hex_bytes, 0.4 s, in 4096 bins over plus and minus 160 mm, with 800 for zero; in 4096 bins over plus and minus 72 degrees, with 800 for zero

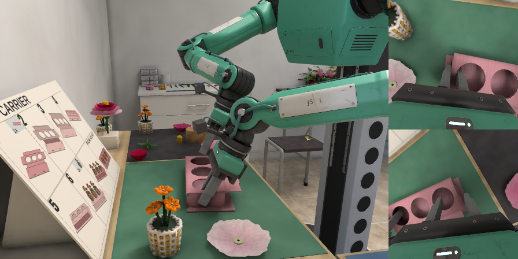R 32 280 820, -42 91 -2, 18 11 98, 50. L 20 322 604, -47 88 -4, -6 1 100, 12. Base. Camera 346, 0 27 96, 100 0 0

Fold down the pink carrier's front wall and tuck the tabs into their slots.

7687877428017F7B698B47FA7FF801800800800FF4800800800
